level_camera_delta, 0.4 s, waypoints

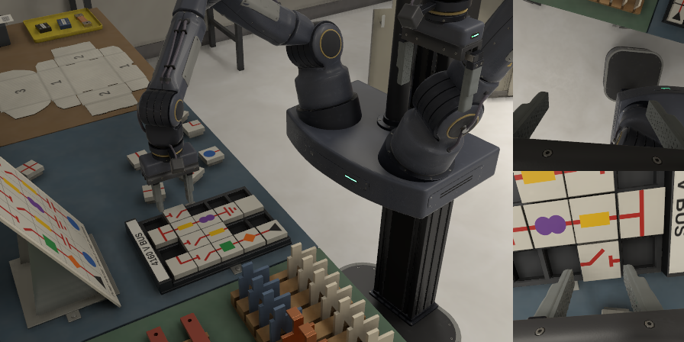R -203 793 1032, 1 100 0, -90 0 -44, 55. L 262 456 861, 0 100 0, -60 0 80, 110. Base. Camera 850, -2 57 82, 100 4 0

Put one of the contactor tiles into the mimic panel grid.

R475479643500552500500 L500500501500500500500 B500500500
